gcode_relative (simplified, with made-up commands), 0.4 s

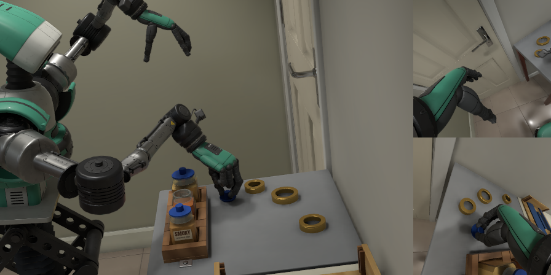R 520 -168 933, 0 0 -100, 88 -47 0, 10, tips 15 33 125, 25 58 126, 7 60 126, -10 40 66, -22 39 60. L 424 169 1220, 0 0 -100, -100 0 0, 96, tips 15 12 123, 21 -106 124, 4 -106 125, -13 -107 122, -28 -104 102. Base. Camera 451 -1587 1623, 3 93 -36, 99 -8 -14

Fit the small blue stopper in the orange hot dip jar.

T1 G91 G1 X-1.5 Y-1.2 Z18.0 A0.0 B0.0 C0.0 S0.0
T1 M100 (thumb) 1.5 5.7 -2.2
T1 M100 (index) -1.6 -2.1 -1.4
T1 M100 (middle) -0.6 -0.9 -1.1
T1 M100 (ring) 0.1 0.1 -4.4
T1 M100 (little) 1.0 0.0 -3.5
